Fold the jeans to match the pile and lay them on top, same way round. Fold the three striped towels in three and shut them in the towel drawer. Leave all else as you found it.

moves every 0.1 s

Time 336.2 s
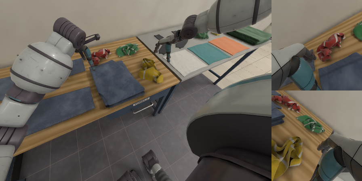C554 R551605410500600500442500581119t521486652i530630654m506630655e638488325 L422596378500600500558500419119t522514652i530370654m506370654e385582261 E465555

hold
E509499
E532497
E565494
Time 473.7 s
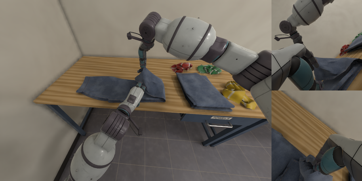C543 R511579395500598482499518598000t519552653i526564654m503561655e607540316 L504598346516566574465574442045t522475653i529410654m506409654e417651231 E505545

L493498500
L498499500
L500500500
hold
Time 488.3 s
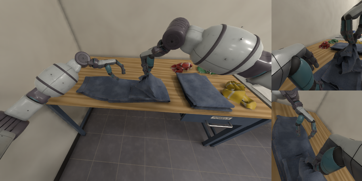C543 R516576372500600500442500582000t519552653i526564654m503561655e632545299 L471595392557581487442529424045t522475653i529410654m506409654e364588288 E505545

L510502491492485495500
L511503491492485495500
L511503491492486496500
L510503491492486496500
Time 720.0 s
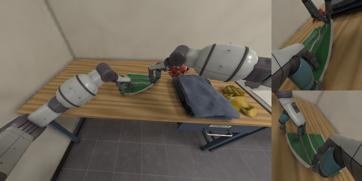C543 R532604384500600500433500574000t521546653i532563655m505558653e638538293 L480623379500600501437501423043t522474653i530410655m506411654e376599292 E505545

L501504501i500506500m500505500
L501505501t500497500i500506500m500505500
L501505502t500497500i500507499m500505500
Lt500497500i500507499m500505500
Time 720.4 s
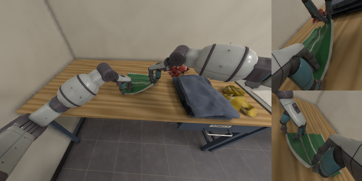C543 R532604384500600500433500574000t521546653i532563655m505558653e638538293 L481623379500600501437501423034t522470653i530416655m506418654e376600292 E505545

L500504501t500497500i500506500m500505500
L501504501t499496500i500504500m500505500
L501504502i500504500m500505500
L501505501t500496500i500505500m500505500
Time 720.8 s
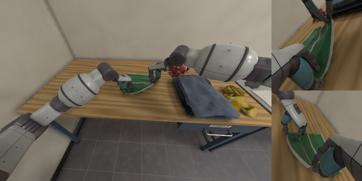C543 R532604384500600500433500574000t521546653i532563655m505558653e638538293 L481623380500600500437500423023t521467653i530422654m506424654e377600293 E505545

L501505501t500496500m500505500
L501505501t500495500i500504500m500505500
L501505501t500496500i500505500m500505500
L501505501t500496500i500505500m500505500
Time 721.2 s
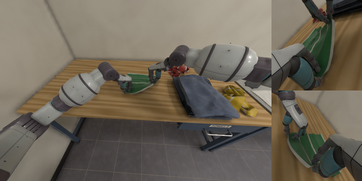C543 R532604384500600500433500574000t521546653i532563655m505558653e638538293 L482623381500600500437500423014t521462653i530427655m506430655e378600294 E505545

L501505501t500495500i500505500m500505500
L501505501t500495500i500505500m500505500
Lt500495500i500505500m500505500
L500505500t500495500i500506500m500505500
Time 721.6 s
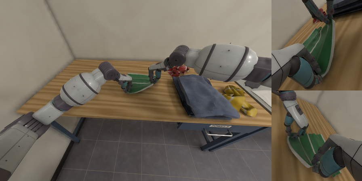C543 R532604384500600500433500574000t521546653i532563655m505558653e638539293 L483623382500600500437500423002t522457653i530433655m506436655e379600294 E505545

Lt500495500i500506500
Lt500495500i500506499
Lt500495500
hold
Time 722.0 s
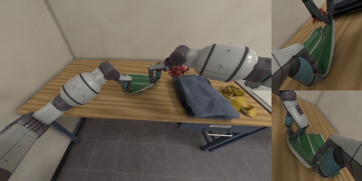C543 R532604384500600500433500574000t521546653i532563655m505558653e638539293 L483623382500600500437500423000t522453654i530437655m506439655e379600294 E505545

Lt500491497i500508497m500504498
Lt502480492i499515494m501507496
Lt503470487i498519491m501510495
Lt504470487
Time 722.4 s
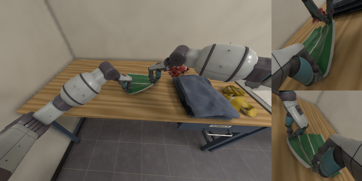C543 R532604384500600500433500574000t521546653i532563655m505558653e638539293 L483623381499600500437499423000t521451653i530442654m506443653e379600295 E505545

hold
hold
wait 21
L500499501
L499493502500501500500
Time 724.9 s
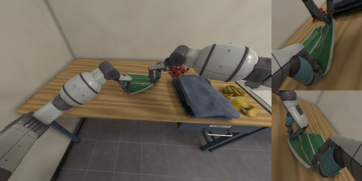C543 R532604384500600500433500574000t521546653i532563655m505558653e638538293 L483623381499600500436499423000t521449653i532440654m506444653e379600295 E505545

L499486502500502500500
L498480502500502500500
L498477502500502499500
L497476503500502499500
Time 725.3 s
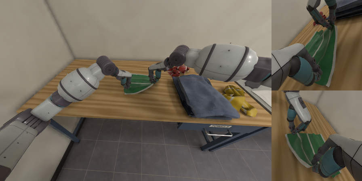C543 R532604384500600500433500574000t521546653i532563655m505558653e638538293 L482614382500600500434500425000t521449653i532440654m506444653e379597297 E505545

L497477503500502500500
L498478503500502500500t501493498i498501498m500495500
L499482502499502500500
L499487502t502490497i498504498m500497500
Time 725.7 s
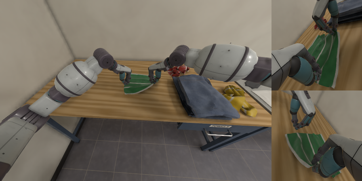C543 R532604384500600500433500574000t521546653i532563655m505558653e638538293 L481606383500600500432500426000t521448652i531437654m506440653e379593300 E505545

L499494501500501500500t502483493i499511495m500501499
L500498500t501491496i499507497m499500500
Lt500500499i499502499m499497501
Lt500502500i499500500m499496502
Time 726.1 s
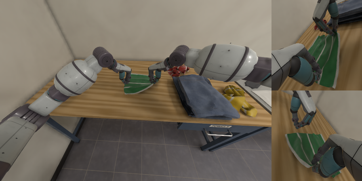C543 R532604384500600500433500574000t521546653i532563655m505558653e638538293 L481605383500600500432500427000t520448652i531436654m505439653e379592300 E505545

Lt500502500
Lm500499501
hold
Lt501499500
Lt502491498i500506498m501503499
Lt502493498i500505498m501502499
Lt501500500i500501500m500500499
Li499500500
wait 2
Lt501499500
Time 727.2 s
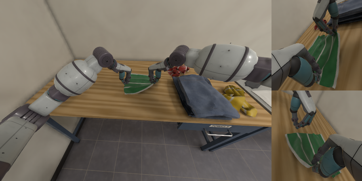C543 R532604384500600500433500574000t521546653i532563655m505558653e638538293 L481605383500600500432500427000t520450652i530436655m505436653e379592300 E505545

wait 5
Lt501498500
hold
Lt501499500m500500501
L500501499t501508501i500492501m500491502
L501503497t501523502i501480502m500476502
L502505496t501532501i501470501m500471501
L503506495500499500500t500529500i500471499m500472499
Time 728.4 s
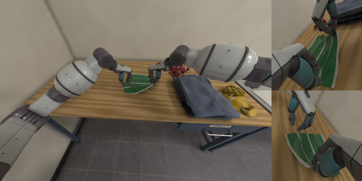C543 R532604384500600500433500574000t521546653i532563655m505558653e638538293 L481606383500600500432500427032t521469654i531417656m505416656e379593300 E505545

L503507494t501517499m501485499
L503508494t501507499m500492499
L502508496m500497500
L501508497500499500500
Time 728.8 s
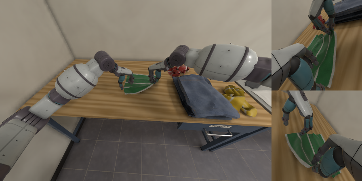C543 R532604384500600500433500574000t521546653i532563655m505558653e638538293 L482609380500600500432500426065t521485653i530399655m506400655e378594298 E505545

L501508497i499500500
L501508497
L500509498
L500509499500499500500
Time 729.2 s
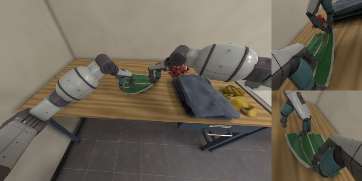C543 R532604384500600500433500574000t521546653i532563655m505558653e638538293 L483613379500600500433500426067t522486653i530399655m506399655e378596297 E505545

L500509499
L500509499
L500509499
L500509499500499500500
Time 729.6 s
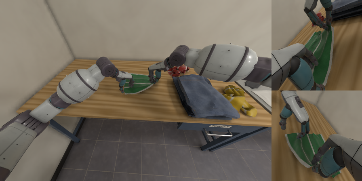C543 R532604384500600500433500574000t521546653i532563655m505558653e638538293 L483616379500600500434500425067t522486653i530399655m506399655e378598295 E505545

L500509499
L500509500
L500509501
L500509500
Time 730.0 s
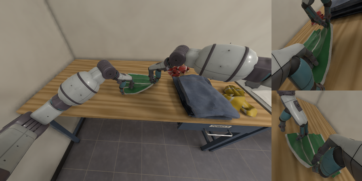C543 R532604384500600500433500574000t521546653i532563655m505558653e638538293 L483620379500600500434500425067t522486653i530399655m506399655e378599294 E505545

L500507500
L500505500
L500502500501500499500
hold
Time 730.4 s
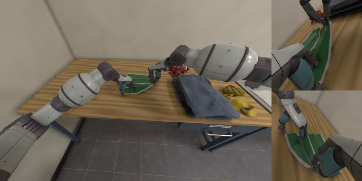C543 R532604384500600500433500574000t521546653i532563655m505558653e638538293 L483623379500600500434500425067t522486653i530399655m506399655e378600293 E505545

L500500500500500500500
hold
hold
L500501500
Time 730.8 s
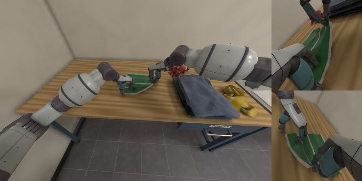C543 R532604384500600500433500574000t521546653i532563655m505558653e638538293 L483623379500600500434500425067t522486653i530399655m506399655e378600293 E505545

L500502500
L500503500
L500504500
L500505500
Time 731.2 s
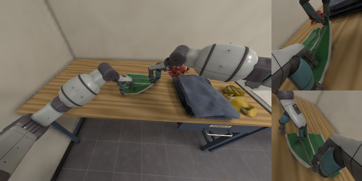C543 R532604384500600500433500574000t521546653i532563655m505558653e638538293 L483623379501600500434501425066t522486653i529399655m506399654e378601293 E505545

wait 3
Lt500499500i501500500
Lt500495500i500504500m500504500
L500504501t500494500i500505500m500505500
L501504502i500505500
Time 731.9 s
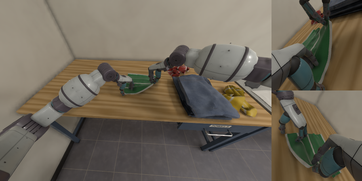C543 R532604384500600500433500574000t521546653i532563655m505558653e638539293 L483623379501600501434501425062t522484653i530401655m506402654e378601293 E505545

L502504502t500495500i500505500m500505500
L502504502t500496500i500505500m500505500
L501504502t500496500i500505500m500505500
L501504502t500496500i500505500m500504500
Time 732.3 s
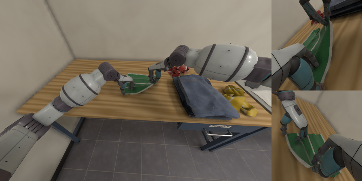C543 R532604384500600500433500574000t521546653i532563655m505558653e638539293 L484623380501600501434501425053t522480653i530406655m506408654e379601293 E505545

L501504502t500496500i500505500m500504500
L501505502t500496500i500505500m500504500
L501505502t500495500i500505500m500504500
L501504501i500505500m500504500
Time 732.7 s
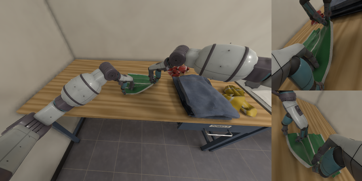C543 R532604384500600500433500574000t521546653i532563655m505558653e638538293 L484623381501600501434501425047t522479653i530410655m506412654e380601294 E505545

L501505502t500495500i500506500m500504500
L501505502t500495500i500506500m500504500
L501504502t500495500i500506500m500504500
L502505502t500494500i500506500m500504500
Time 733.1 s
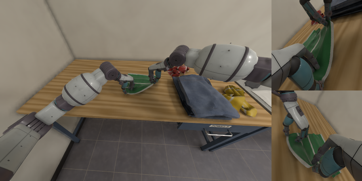C543 R532604384500600500433500574000t521546653i532563655m505558653e638539293 L485623382501600500434501425037t522474653i529416655m506418654e381601295 E505545

L502505502t500494500i500506500m500504501
L501504502t500494500i500506500m500504501
L501505502t500493500i500507500m500505500
L501505502t500494500i500507500m500506500
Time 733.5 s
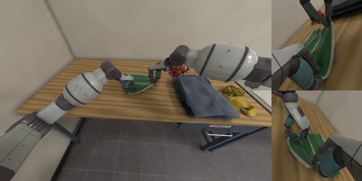C543 R532604384500600500433500574000t521546653i532563655m505558653e638539293 L486623383501600500434501425026t522468654i529422655m506423655e382601296 E505545

L501504501t500493500i500507500m500506500
L501504502t500493499i500507499m500506499
L501505502t500493499i500508499m500506499
L501504502t500493500i500507500m500506500
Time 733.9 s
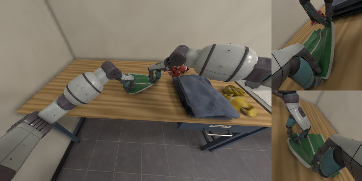C543 R532604384500600500433500574000t521546653i532563655m505558653e638539293 L486623383501600500434500425012t522463654i529431655m506430654e382601296 E505545

L502504502i500505500
Lt500494499i500506499m500505500
Lt500492499i500505499m500506500
Lt500491499
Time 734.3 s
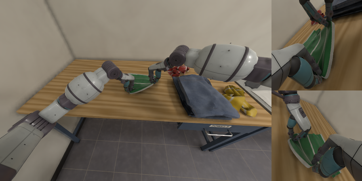C543 R532604384500600500433500574000t521546653i532563655m505558653e638539293 L487623384500600500434500425000t522458654i529437654m506437655e383601297 E505545

L500504501
Lt500492500
Lt500491499
Lt500490499
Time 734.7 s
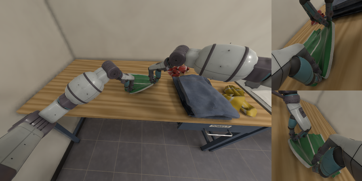C543 R532604384500600500433500574000t521546653i532563655m505558653e638539293 L487623384500600500434500425000t522455655i530437655m506439655e383601297 E505545

Lt500491497i500503499m500501499
Lt501481493i500511496m501505497
Lt503470488i499518492m501508495
Lt504466486i498521491m501510495
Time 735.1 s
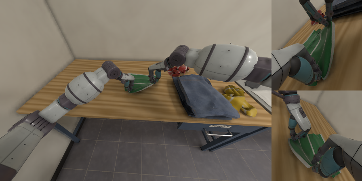C543 R532604384500600500433500574000t521546653i532563655m505558653e638539293 L487623384500600500434500425000t521450654i530440654m506439654e383601297 E505545

hold
hold
hold
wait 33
L500501501
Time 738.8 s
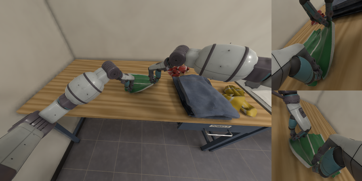C543 R532604384500600500433500574000t521546653i532563655m505558653e638538293 L487623384500600500434500425000t521449654i532440654m506440655e383601297 E505545

L499497501
L498492501500501500500
L498487501t505471487
L498484501500501500500
